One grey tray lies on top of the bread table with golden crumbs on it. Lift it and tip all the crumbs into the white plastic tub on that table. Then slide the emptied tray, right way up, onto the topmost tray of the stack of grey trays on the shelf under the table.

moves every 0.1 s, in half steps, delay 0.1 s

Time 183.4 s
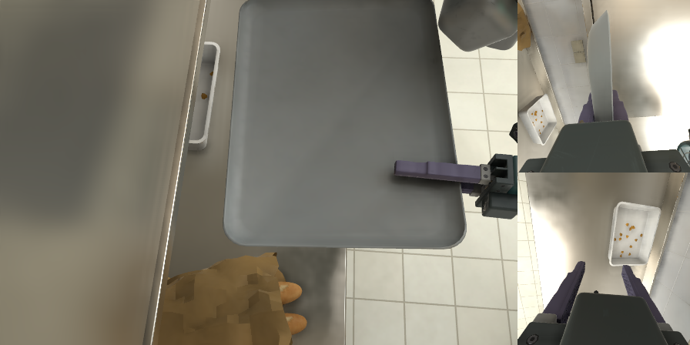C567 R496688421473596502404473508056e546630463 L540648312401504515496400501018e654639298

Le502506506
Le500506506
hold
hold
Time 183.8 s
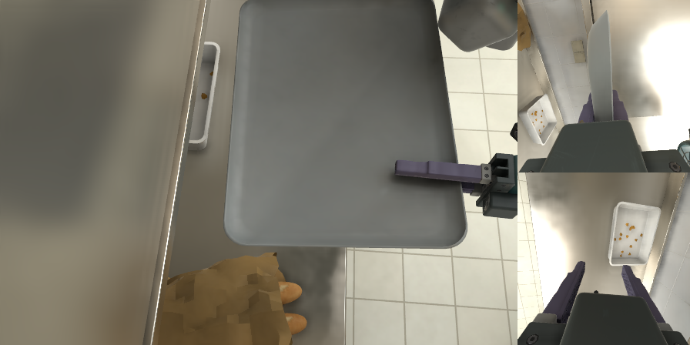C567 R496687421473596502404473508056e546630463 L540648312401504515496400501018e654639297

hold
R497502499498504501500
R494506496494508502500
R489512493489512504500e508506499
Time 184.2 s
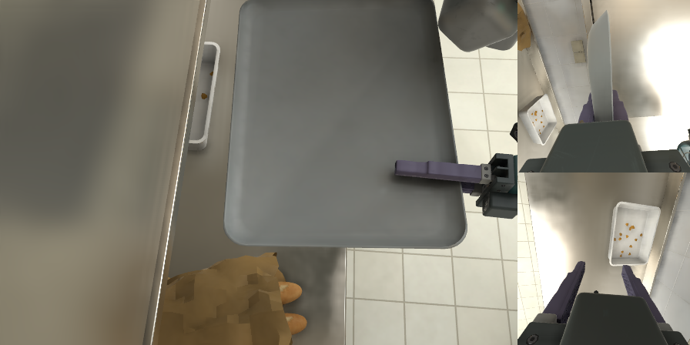C567 R495688420472596502404472510056e546630463 L540648312401504515496400501018e654639297

R487518492485516505500e513506500
R481522490479522507500e515508499
R479526488476528509500e518514498
R475532490471532508500e524518496
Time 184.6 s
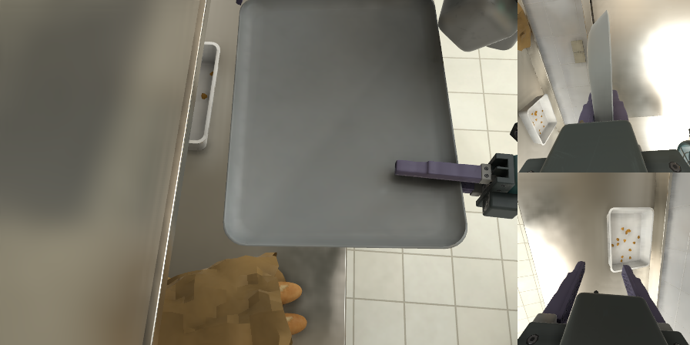C567 R492692418468595494408471526056e548632463 L540648312401504515496400501018e654638297

R473534490467536510500e528518494
R471536491464540513500e530518494
R473538495462544513500e533522492
R473540501460546512500e536524489
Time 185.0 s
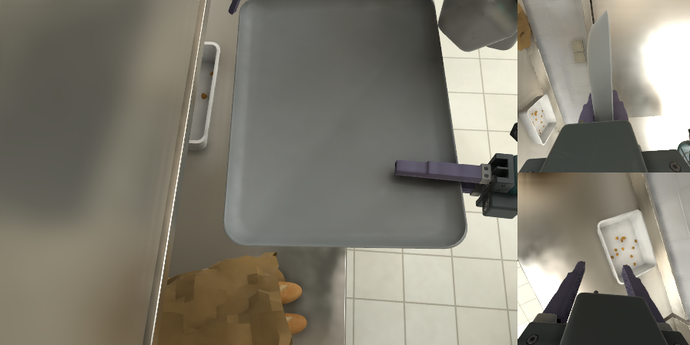C567 R487699417459589482421474555056e553635461 L540648312401504515496400501018e654638297

R478542504458548513500e538524487
R484542508457548515500e541522485
R493542509454548514500e545522482
R500538513452546515500e544522480
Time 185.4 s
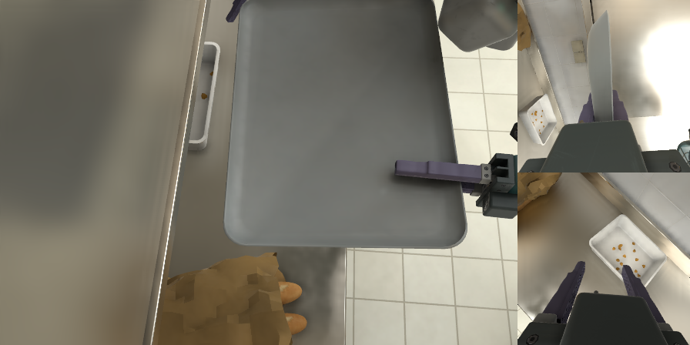C567 R482708418443578473446490584056e561640459 L540648312401504515496400501018e654638297

R510536511452544515500e545522478
R525534510452540515500
R536530506450538514500
R547524502447534513500e545518471
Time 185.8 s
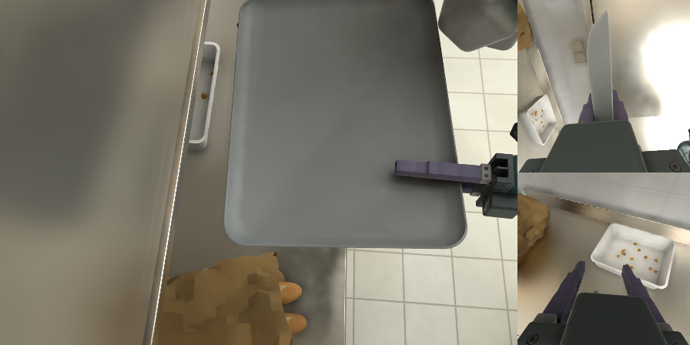C567 R486715420428562469473517595056e570645454 L540648312401504515496400501018e654638297

R558518496447532513500e544516469
R572514487446526511500e544514467
R577506483446524511500e541512466
R585500476446518509500e538510465
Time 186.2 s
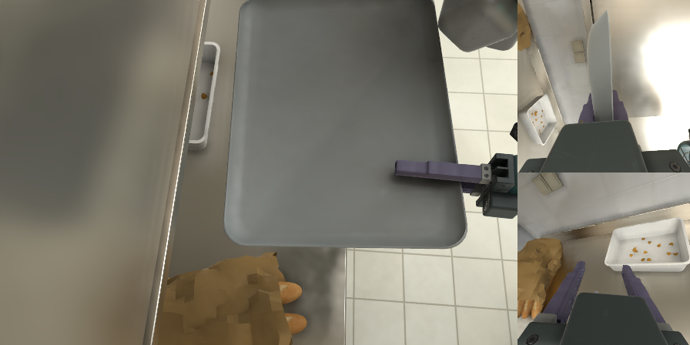C567 R499719419417543466491551586056e579648448 L540648312401504515496400501018e654639297

R590492472445516507500e538508465
R594486466444512505500e536504464
R593480464446510502500e532504465
R591476463448506502500e528502466
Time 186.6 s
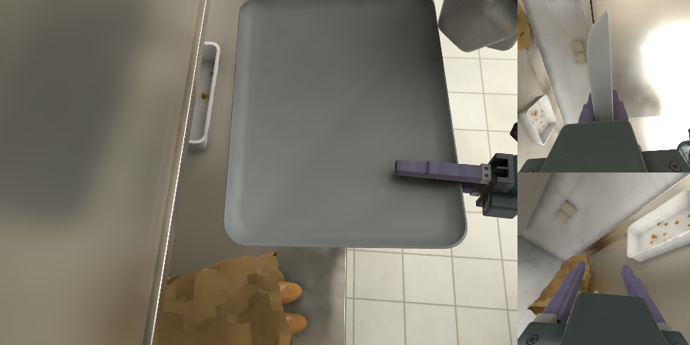C567 R517717413411526462497579561056e587649441 L540648312401504515496400501018e654639297

R588472462449504501500e527502469
R583468464451504500500e525500470
R575466467456502501500e522498473
R566468470460502500500e517498475
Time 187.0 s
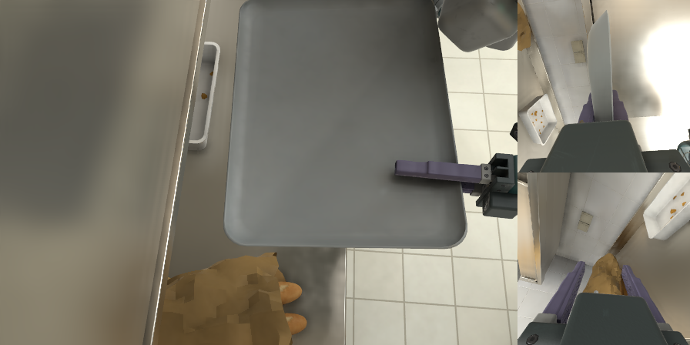C567 R536712406410512459499596529056e593649435 L540648312401504515496400501018e654639297

R557470475466500499500e513498478
R548472479470500500500
R536478483477500500500
R525482487483500500500
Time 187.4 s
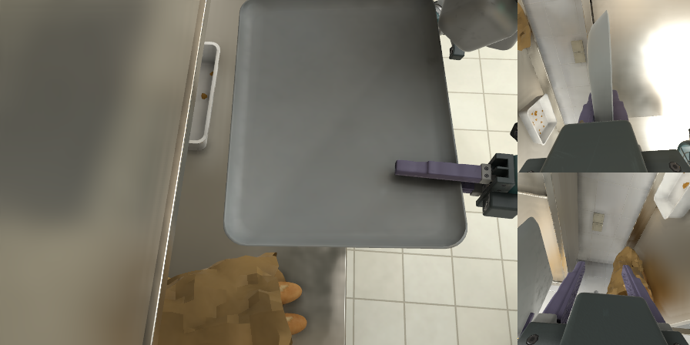C567 R547706401410503458500600506056e597649430 L540648312401504516496400501018e654638297

R514490493490500501500
R506494498
hold
hold
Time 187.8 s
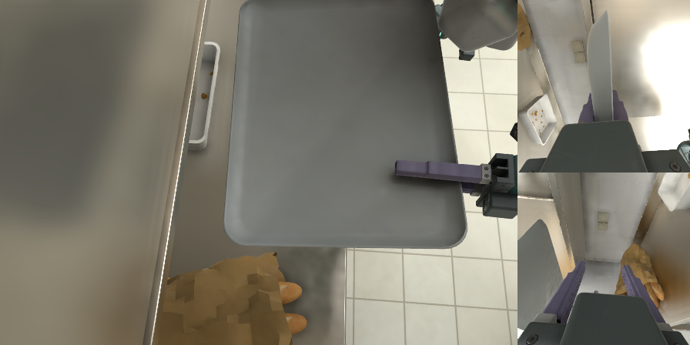C567 R550704400409499458500600500056e597649428 L540648312401504515496400501018e654638297

hold
L485530518503502503500
L473564537
L464580549506502504500
L466580548
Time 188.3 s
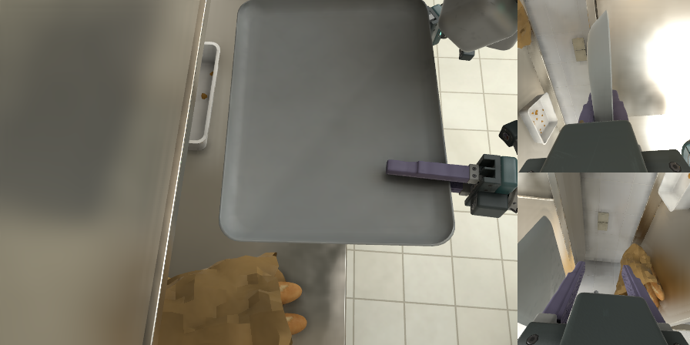C567 R550704400409500458499600500056e597649428 L537654315401504517496400501018e651644302

L468580548506502504500
L467580546e457544564
L467580546505500502500e454536561
L467580544505500502500e448530563
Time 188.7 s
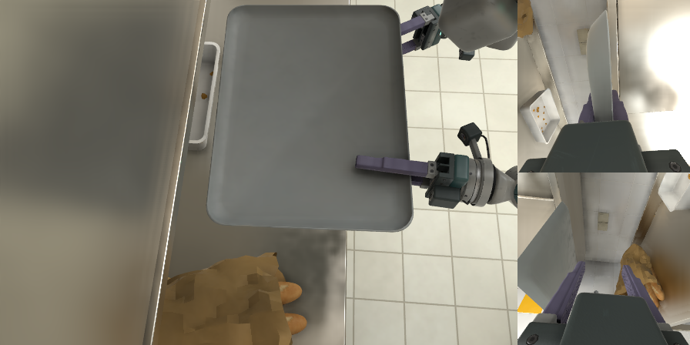C567 R550704400409500458499600500056e597649428 L530671325402501518499400499018e643656316

R500500500 L467582546505502502500e441524568
L467578544e433516562
L469576545504502501500e426508554
L473572544505502502500
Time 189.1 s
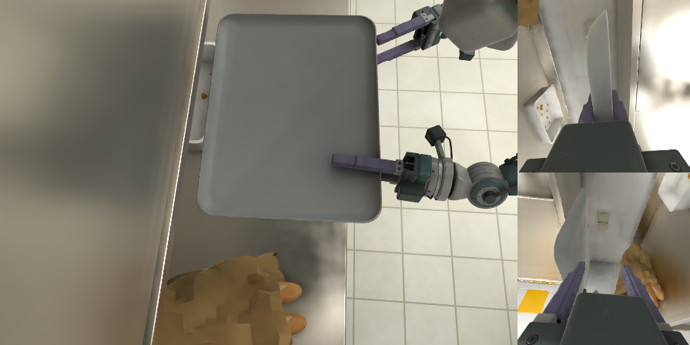C567 R550704400409500458499600500056e598649428 L523688334402500519500400498018e630661329

L486560543
L503546544504500501500
L526530542
L543514538
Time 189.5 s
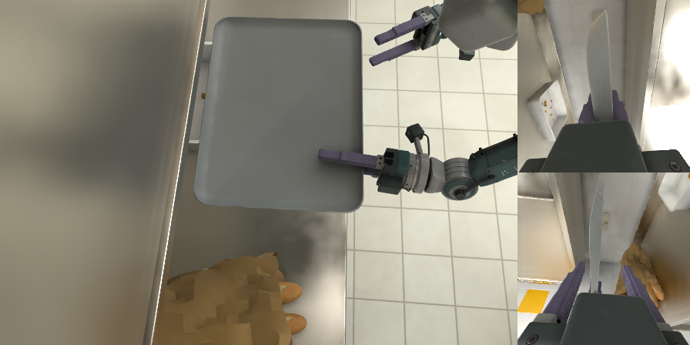C567 R550704400409500458499600500056e598649428 L521701343402499519501400497018e616660336

L556506537
L558500537
L558498537
L557498535
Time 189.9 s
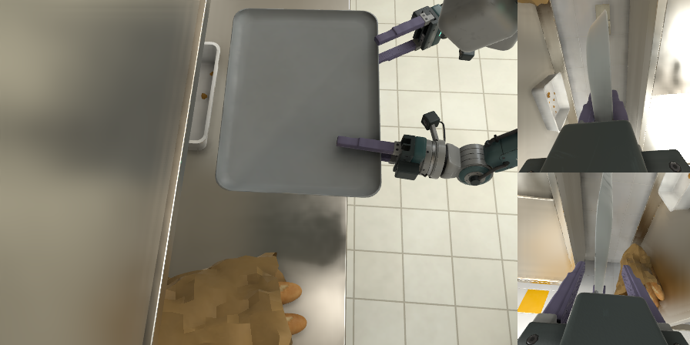C567 R550704400409500457499600500056e597649428 L530703351402500519500400497018e625661341

L538498524
L517498511
hold
hold
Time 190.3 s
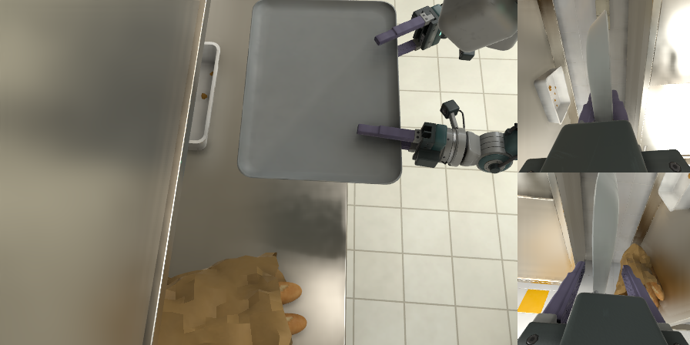C567 R550704400410500457499600500056e597649428 L538704356402499520500400497018e632661344

hold
hold
hold
L501496502
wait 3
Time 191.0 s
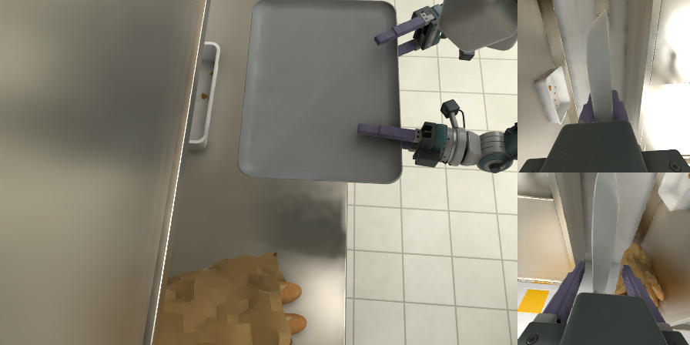C567 R550704400409500457499600500056e597649428 L539704356402499520500400497018e632661345

L512498504503502503505
R500500500499500498495 L526498508
L536500511
L531500510
L520500508
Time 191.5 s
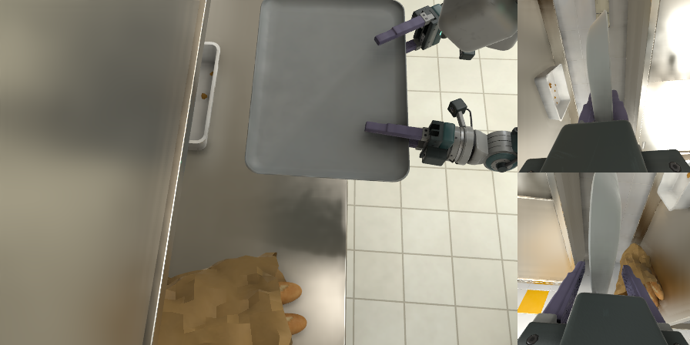C567 R550704400410500457500600500056e598649429 L543704357402499521500400496018e636661345

hold
R500500500501500502495
hold
R500500500500500500495
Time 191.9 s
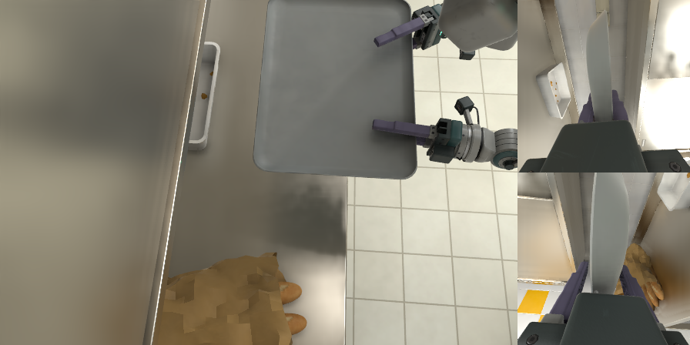C567 R550704400409500457500600500046e598649429 L546704358402499520500400496018e637660346

hold
R500500500500500500495
hold
R498500501500500500495
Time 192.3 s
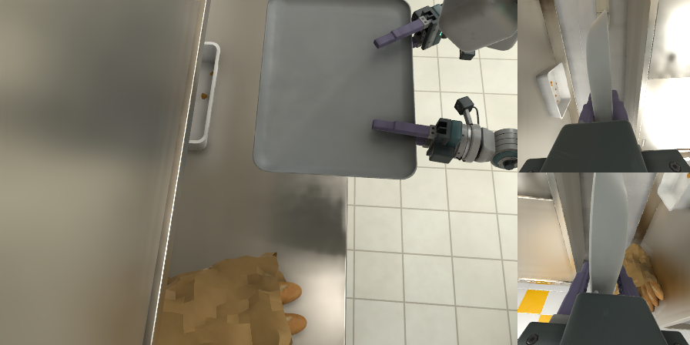C567 R550704400410500457500600500036e598649429 L545704358402499520500400496018e637660346

R500500500
R500500500500500500495
hold
R500500500500500500495
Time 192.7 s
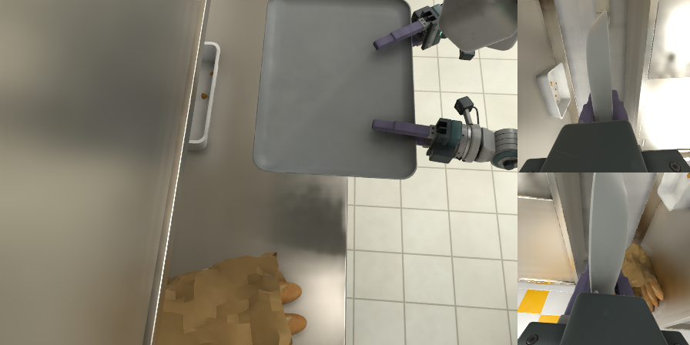C567 R550704400410500457500600500026e598649429 L545704358402499520500400496018e637660346

hold
R500500500500500500495
hold
R498500501500500500495
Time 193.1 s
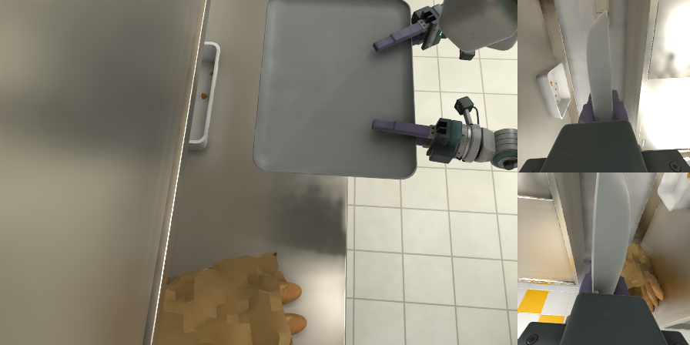C567 R550704400410500457500600500018e598649429 L545704358402499520500400497018e637660346

L500496500503502501500
R500498500
R500498500 L500500500500502500536
hold
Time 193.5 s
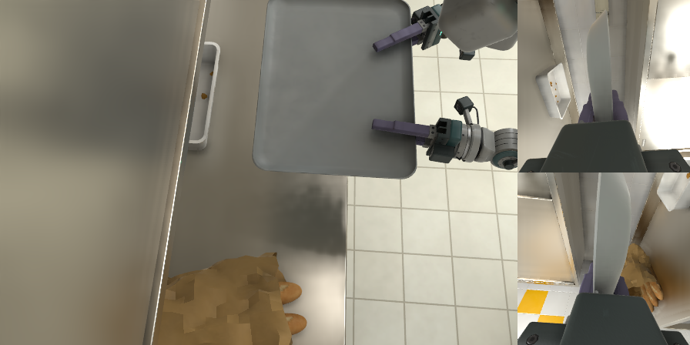C567 R550704400409501458500600500018e598649429 L545704358402499521501400497018e637660346

hold
hold
hold
L502500499
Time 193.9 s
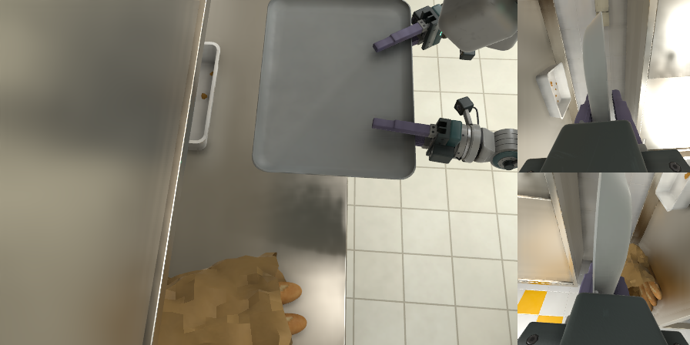C567 R550704400409502458502600501018e598648429 L545704358402499521501400497029e637660345

hold
hold
hold
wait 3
L510500492
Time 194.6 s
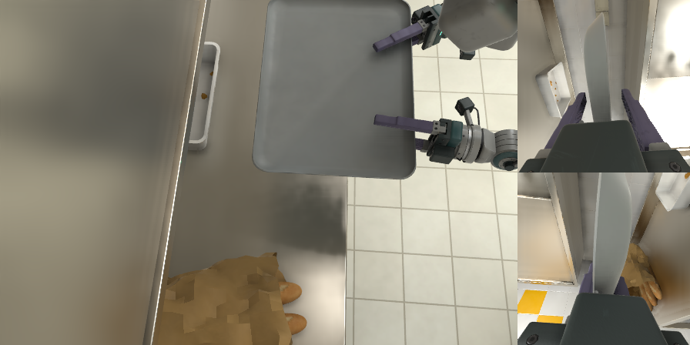C567 R550704400410501457501600501018e598648429 L546704358402499521501400497054e637660345

L540500475
L567500457
L580500450
L573494448e556484478
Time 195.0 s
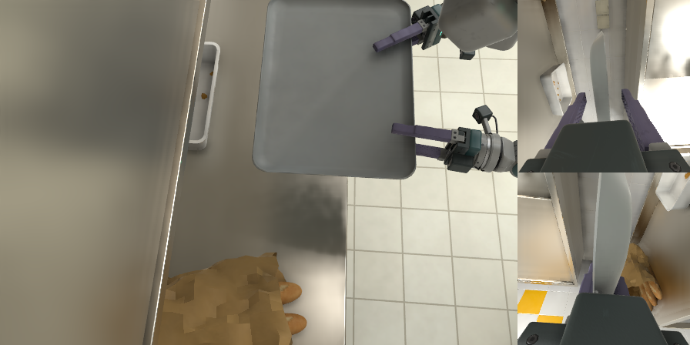C567 R550704400410501457501600501018e598648429 L555704352402499521500400497054e643659343

L561484444e551480477
L548470438498500501500
L529454432498502501500
L512442428498504501500
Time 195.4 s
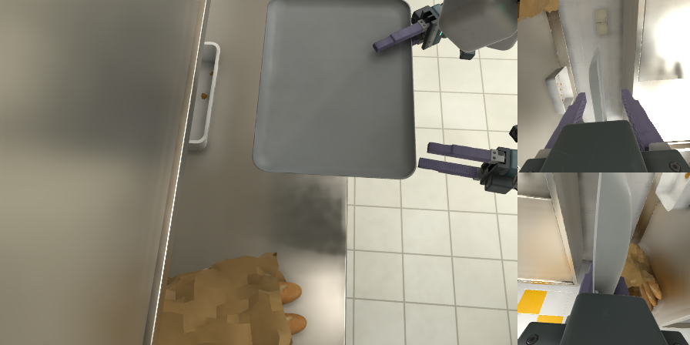C567 R550704400410501457501600501018e598648429 L567700341402500522500400498054e655655337

L500430423498504501500
L494422424496504501500
L491418420496504501500
L494432434
